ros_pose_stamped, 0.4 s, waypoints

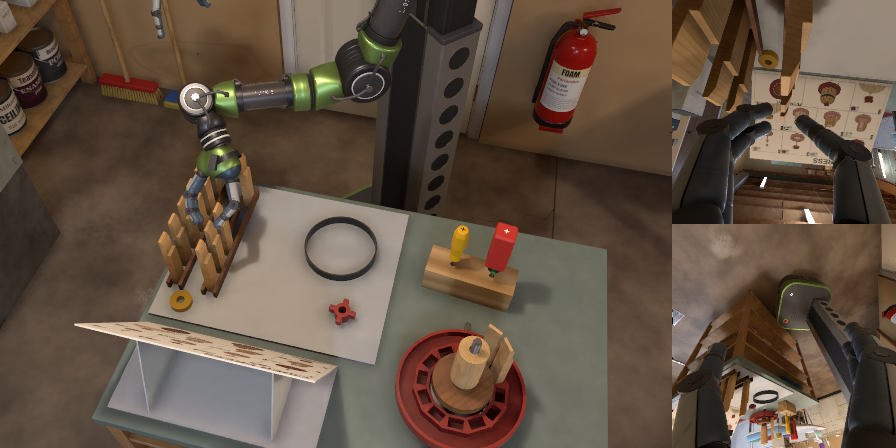R 389 -380 230, -19 25 -95, -96 -27 12, 126, tips 0 -75 146, 12 74 147, -12 74 147. L 601 222 187, 56 49 -67, -68 73 -3, 26, tips 0 22 146, 12 -21 147, -12 -21 146. Base. Camera 802 1046 1233, -32 -51 -80, -85 52 0
right_pose: {position: {x: 0.3887, y: -0.3796, z: 0.2304}, orientation: {x: -0.782, y: 0.603, z: 0.153, w: 0.041}}
right_gripper: {position: 0.1261}
right_thumb: {thumb_x: 0.0000, thumb_y: -0.0749, thumb_z: 0.1456}
right_index: {index_x: 0.0115, index_y: 0.0737, index_z: 0.1467}
right_middle: {middle_x: -0.0115, middle_y: 0.0737, middle_z: 0.1467}
left_pose: {position: {x: 0.6009, y: 0.2218, z: 0.1870}, orientation: {x: -0.338, y: 0.848, z: 0.138, w: 0.383}}
left_gripper: {position: 0.0257}
left_thumb: {thumb_x: 0.0000, thumb_y: 0.0219, thumb_z: 0.1456}
left_index: {index_x: 0.0115, index_y: -0.0208, index_z: 0.1467}
left_middle: {middle_x: -0.0115, middle_y: -0.0210, middle_z: 0.1464}
base: {forward: 0.0000, left: 0.0000, turn_left: 0.000}

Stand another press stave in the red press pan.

right_pose: {position: {x: 0.3887, y: -0.3800, z: 0.2303}, orientation: {x: -0.782, y: 0.603, z: 0.153, w: 0.041}}
right_index: {index_x: 0.0115, index_y: 0.0736, index_z: 0.1467}
left_pose: {position: {x: 0.6005, y: 0.2206, z: 0.1667}, orientation: {x: -0.338, y: 0.848, z: 0.138, w: 0.384}}
left_gripper: {position: 0.0259}
left_thumb: {thumb_x: 0.0000, thumb_y: 0.0208, thumb_z: 0.1454}
left_index: {index_x: 0.0115, index_y: -0.0211, index_z: 0.1468}
left_middle: {middle_x: -0.0115, middle_y: -0.0209, middle_z: 0.1469}
base: {forward: 0.0002, left: 0.0006, turn_left: -0.001}
